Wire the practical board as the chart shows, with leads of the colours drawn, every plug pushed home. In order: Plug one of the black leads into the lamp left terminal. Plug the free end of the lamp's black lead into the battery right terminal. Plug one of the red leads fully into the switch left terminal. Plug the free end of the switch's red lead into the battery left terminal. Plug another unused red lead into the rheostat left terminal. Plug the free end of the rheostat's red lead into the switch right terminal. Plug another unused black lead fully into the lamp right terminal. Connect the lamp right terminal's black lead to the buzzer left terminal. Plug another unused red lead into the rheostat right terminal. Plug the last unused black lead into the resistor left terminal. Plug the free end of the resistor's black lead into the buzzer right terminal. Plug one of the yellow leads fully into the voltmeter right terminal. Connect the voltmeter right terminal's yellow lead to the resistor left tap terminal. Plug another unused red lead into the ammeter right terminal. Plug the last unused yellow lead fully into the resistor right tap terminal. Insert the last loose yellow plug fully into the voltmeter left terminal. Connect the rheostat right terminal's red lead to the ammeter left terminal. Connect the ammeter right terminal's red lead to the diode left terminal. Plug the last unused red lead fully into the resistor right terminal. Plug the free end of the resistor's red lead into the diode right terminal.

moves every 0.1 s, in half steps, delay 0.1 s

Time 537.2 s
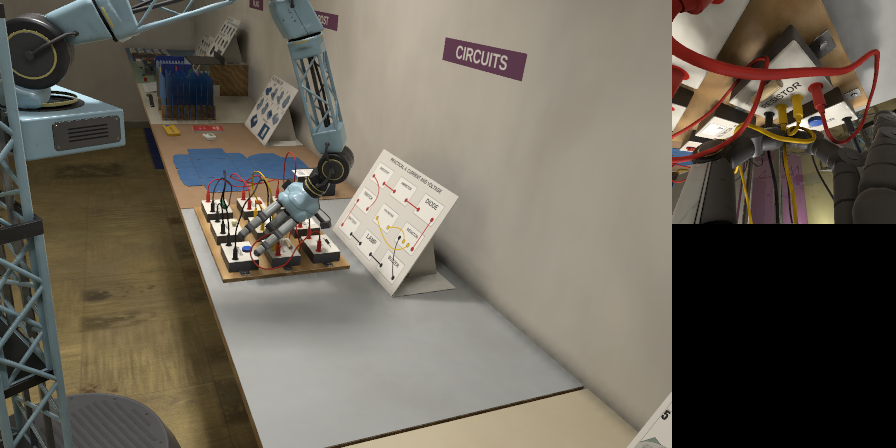C523 R466648593444580518460493409000t500488658i530614665m500510660r470615665e460487573

R499520502i500492505r500492505
R497524500i500492505m500474482r500492505
R497526500i500492505r500492505
R496526499i500492505r500492505
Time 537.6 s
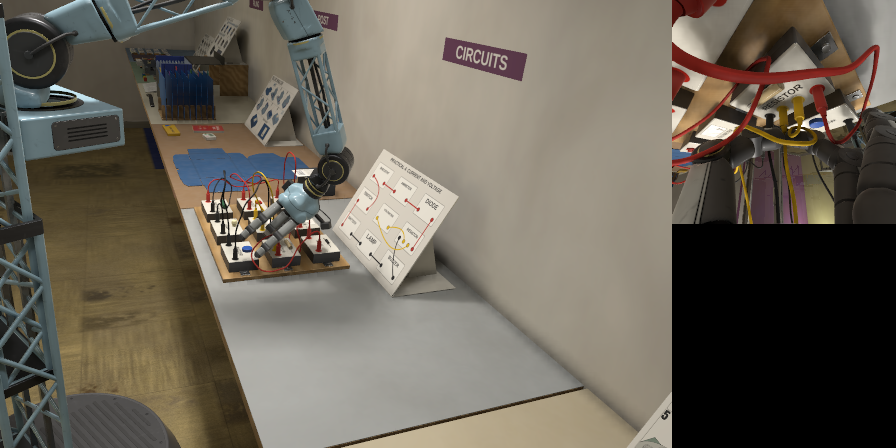C523 R467649594444581518460493409000t500489657i530605671m500511660r470605671e460488574

Rt500515491r500492504
Ri500496502r500493503
R494522501
Rr500497502
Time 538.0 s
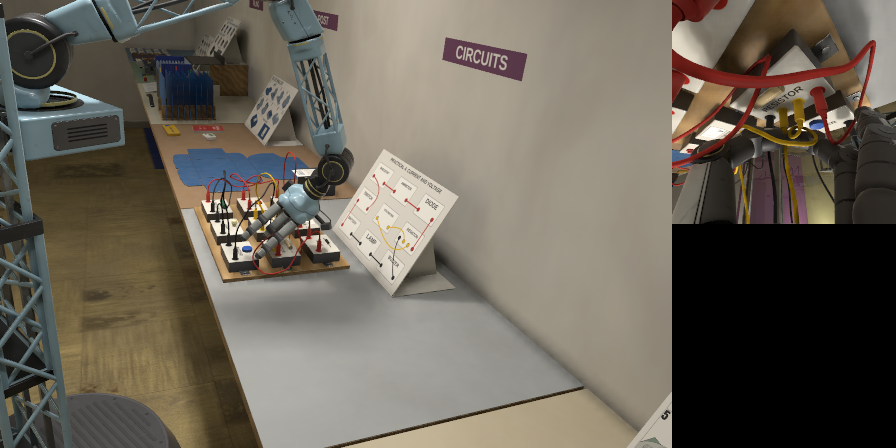C523 R467649594444581518460493409000t500489656i530599675m500511660r470596675e460488574

R494518501t500514492i500501499m500474484r500499500
R494512501t500504496i500510494m500486491r500510495
R494508501t500492501i500516490m500504498r500523486
R494506501t500485503i500519488m500513500
Rt500484504i500516489m500516501r500516489
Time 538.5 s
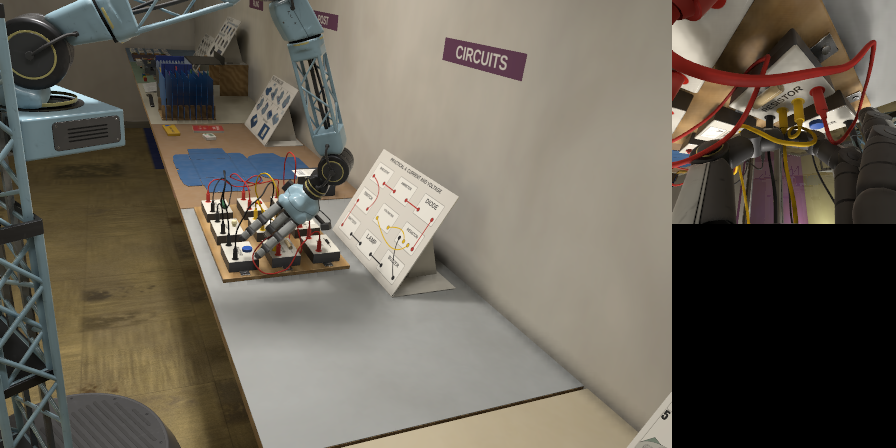C523 R466650594444581518460493409003t500486656i530610668m500511658r470611668e460488574

Rt500488501i500511491m500515502r500511492
Rt500495500m500510502
Rt500499499i500504496m500507501
Rm500504501
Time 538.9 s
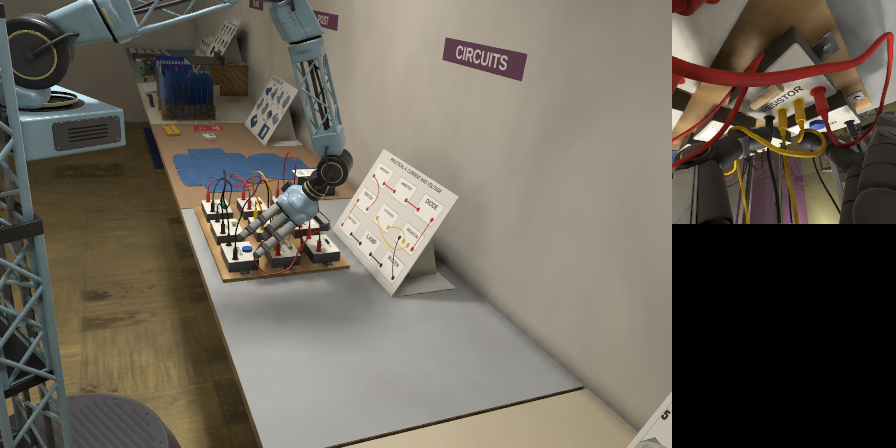C523 R466650594444580518460493409032t500473658i530621660m500528660r470624658e461488574

R501494498i500505496m500501500e501496493
R501488498500498500500t500504500i500503497m500498499e498490493
R500478500t500508498i500499500m500488496r500498502
R499470502500496500500t500513495i500494505m500479491r500494505
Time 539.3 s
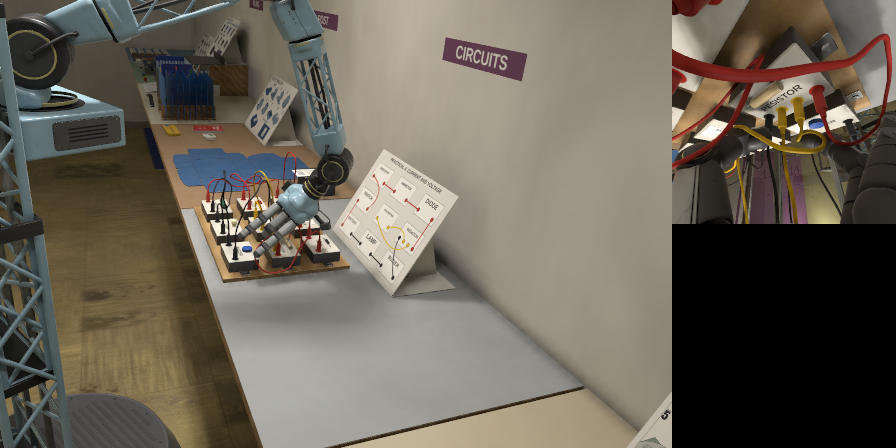C523 R466648593443581518461493408032t500474657i530624658m500529660r470624658e460486573

R502462501500490503500t500514493i500492506m500477488r500491507
R502460501500486503500t500494502i500503497m500503503r500503497
R503460503500484503500i500506495m500513507
R502462501502484504500m500515508
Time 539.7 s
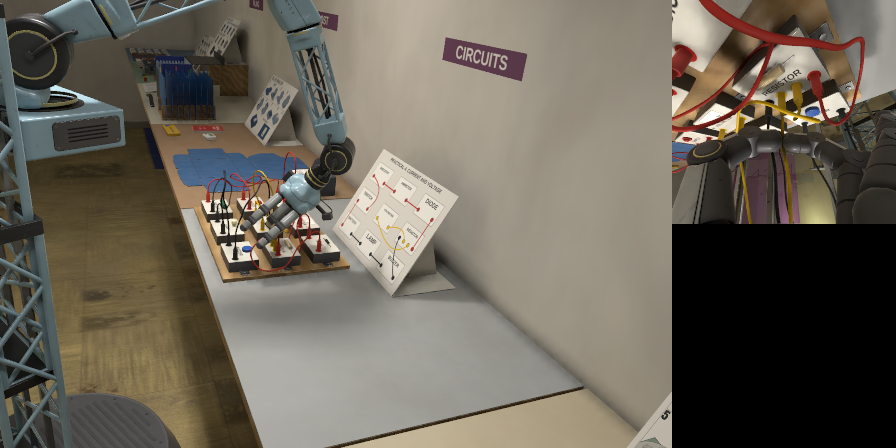C523 R466640594442580514467493406009t500482655i530620661m500514655r470620661e457481575

R503472500502488504500m500507503
R503484500500492503500
hold
R499498502
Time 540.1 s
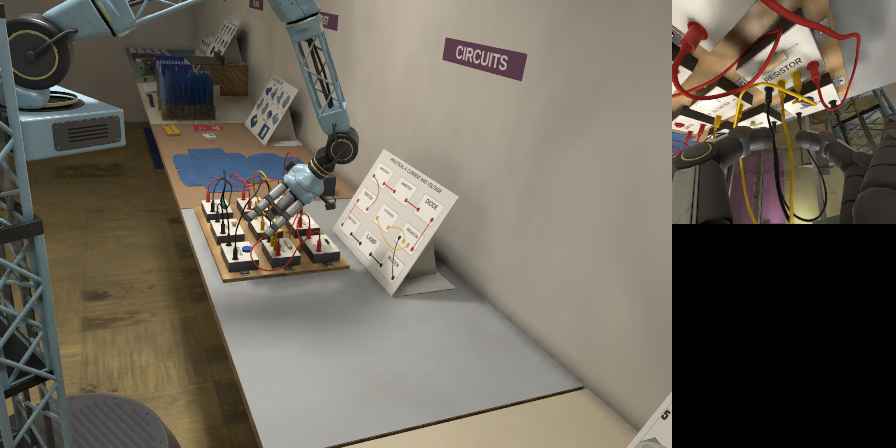C523 R467635593439579510475493403028t500474657i530625657m500524660r470624657e456479576

hold
hold
R507498498t500498500m500502500
R515496497t500494500m500506500
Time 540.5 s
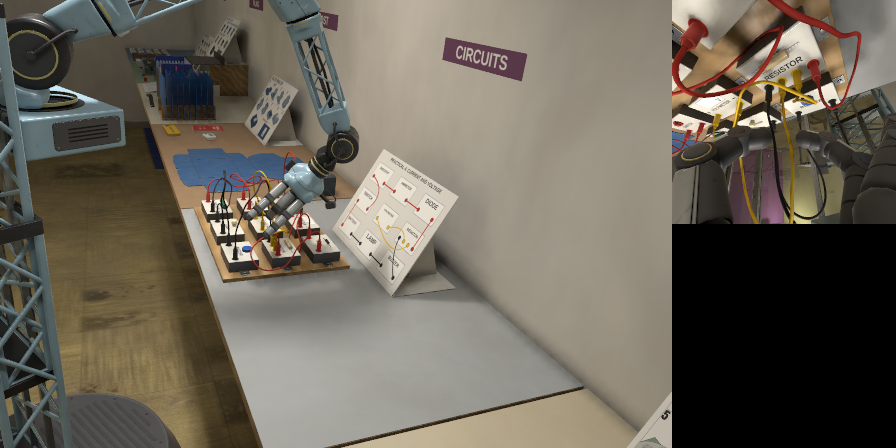C523 R467635593439579510475493403029t500473658i530625657m500525660r470624657e456479576

R529492493t500491500m500509500
R537488489t500489504m500511504
R550482484t500488509m500511509
R558474477t500489513m500510512
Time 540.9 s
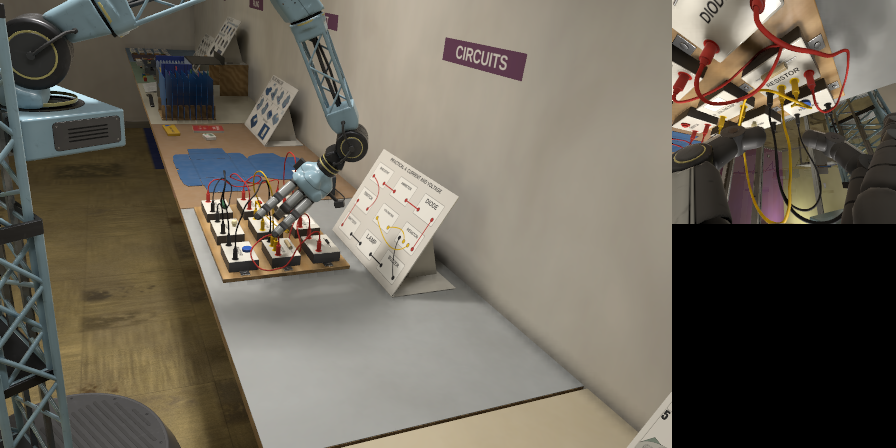C523 R475632591439579510475493403052t500462661i530625657m500537664r470624657e457480574

R564462470t500491513m500509512
R567452462
R567440457e506488464
R562432453t500499501
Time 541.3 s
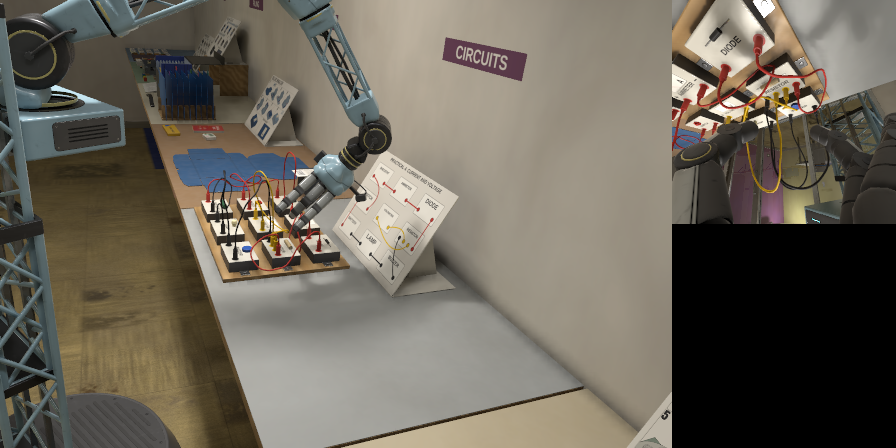C523 R489622584439579510475493403070t500453675i530625657m500546676r470624657e458479569

R555424449t500501500
R545418449t500501499
R538414448t500500499
R529412449
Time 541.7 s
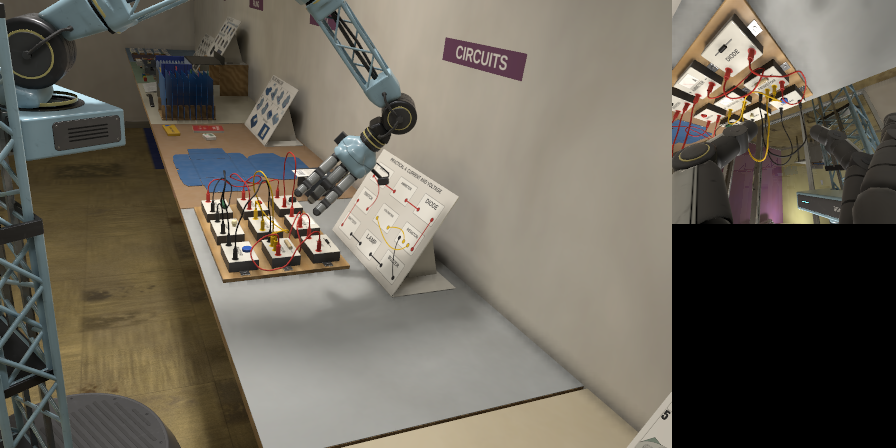C523 R499605573439579510475493403070t500453674i530625657m500546676r470624657e456472562

R520420454
R515432463
R510452475
R508470484
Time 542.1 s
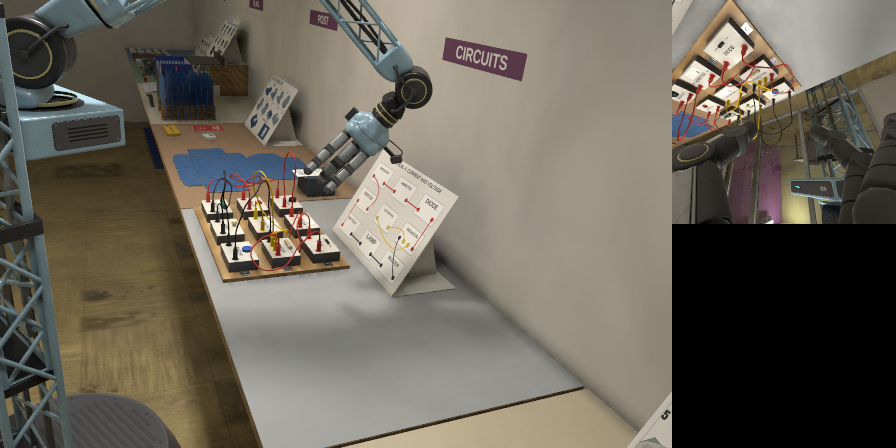C523 R502591564440579510475493403071t500452674i530625657m500546676r470624657e453466558

R504484493500500503500
hold
hold
hold
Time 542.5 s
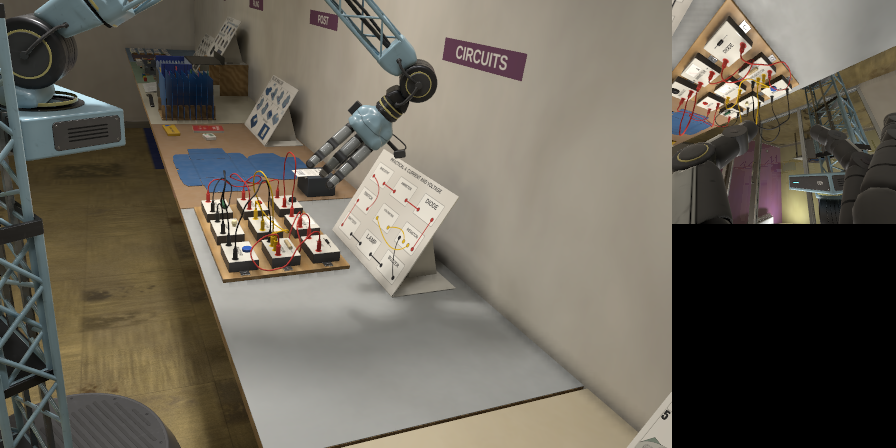C523 R503589563439578510475493403071t500452674i530625657m500546676r470624657e453465557

hold
R498500499
hold
hold
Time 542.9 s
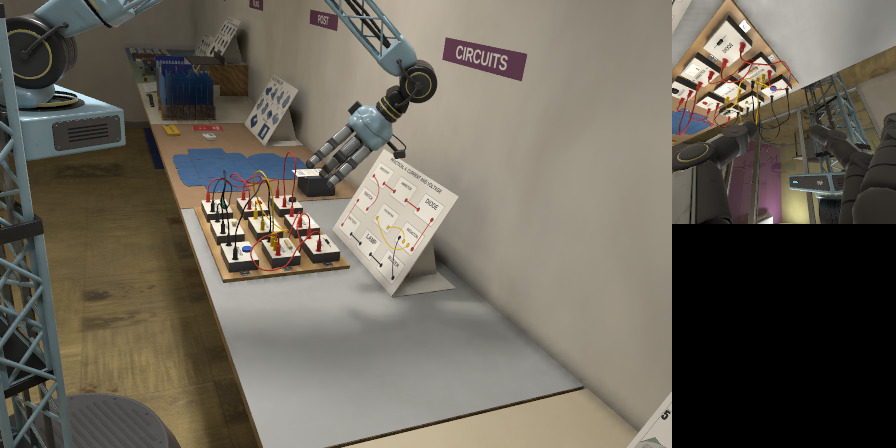C523 R503589563439578510475493403071t500452674i530625657m500546676r470624657e453465557

hold
hold
hold
hold
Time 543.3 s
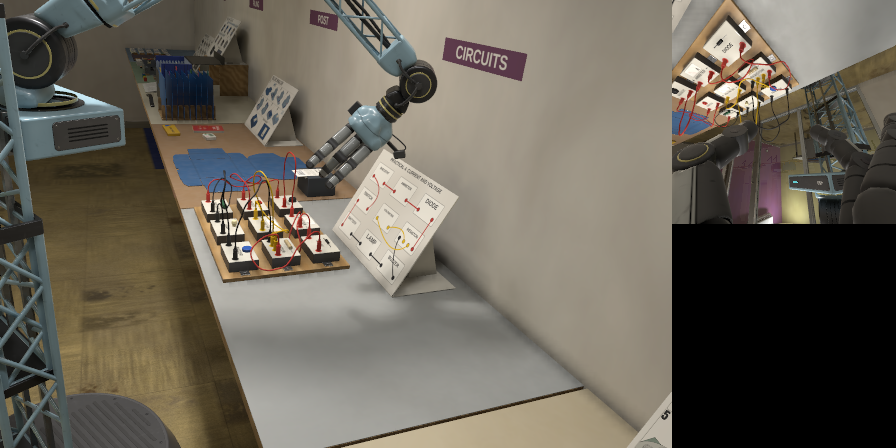C523 R503589563439578510475493403071t500452674i530625657m500546676r470624657e453465557

done
